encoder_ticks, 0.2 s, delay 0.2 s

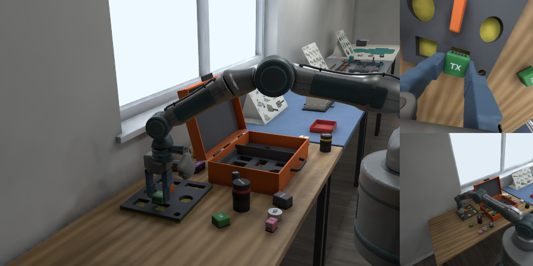R joints -26 72 49 0 60 -76, 698 328 63, -1 0 -100, -98 -21 1, 43. Torso joints 251. Base. Camera -122 1194 685, 58 -75 -32, -80 -60 -3
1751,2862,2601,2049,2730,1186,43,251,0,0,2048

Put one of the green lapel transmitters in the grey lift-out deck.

1752,2888,2590,2048,2713,1186,33,251,0,0,2048
